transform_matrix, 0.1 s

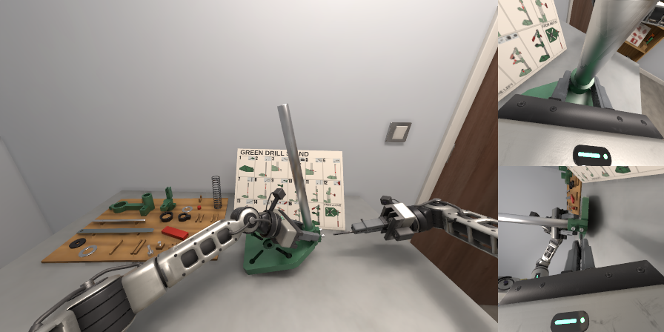R 487 -350 109, 13 95 -27, 29 -30 -91, 4. L 502 -215 94, 15 -91 -39, -97 -20 9, 38. Base. Head -5 21. Camera 134 -8 447, 93 -8 -36, -8 -100 0
right matrix: 0.949 0.289 0.129 0.487 -0.039 -0.297 0.954 -0.350 0.314 -0.910 -0.270 0.109; gripper: 0.004
left matrix: 0.163 -0.975 0.153 0.502 -0.363 -0.203 -0.909 -0.215 0.917 0.093 -0.387 0.094; gripper: 0.038
base: 0.000 0.000 0.000
head: -0.083 0.365

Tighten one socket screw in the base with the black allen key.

right matrix: 0.806 0.578 0.130 0.486 0.058 -0.296 0.954 -0.347 0.590 -0.761 -0.272 0.111; gripper: 0.000
left matrix: 0.157 -0.975 0.155 0.502 -0.355 -0.202 -0.913 -0.215 0.921 0.088 -0.378 0.097; gripper: 0.001
head: -0.082 0.365
